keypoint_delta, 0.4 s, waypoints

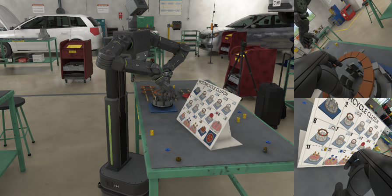R 131 496 1481, 0 100 1, 90 0 -43, 20, tips 14 17 90, 14 62 92, 5 37 62, -8 34 56, -18 33 50. L 113 541 1780, -4 99 -15, 26 16 95, 43, tips 13 -4 106, 13 -84 105, 5 -36 63, -9 -33 56, -18 -33 51. Base. Camera 1504, 0 31 95, 100 0 0

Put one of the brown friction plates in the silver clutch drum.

R500500500496500502504500498t500500500i500500500m500500499r500500499l500500500 L499526501510505535491493464t501526492i502469481m500500500r500499500l500500500 B500500500
